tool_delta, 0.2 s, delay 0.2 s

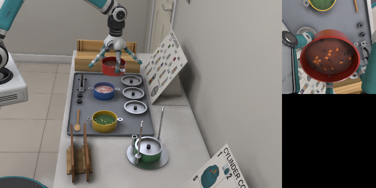R -57 744 1429, 0 100 0, -31 0 95, 110, tips 0 -60 147, 118 -38 123, 37 53 148, -37 53 149, -117 -38 124. Base. Camera 997, 5 53 85, 100 -9 0

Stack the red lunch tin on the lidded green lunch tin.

R493414470500500535484t500521497i500500500m492487500r508487500l500500500
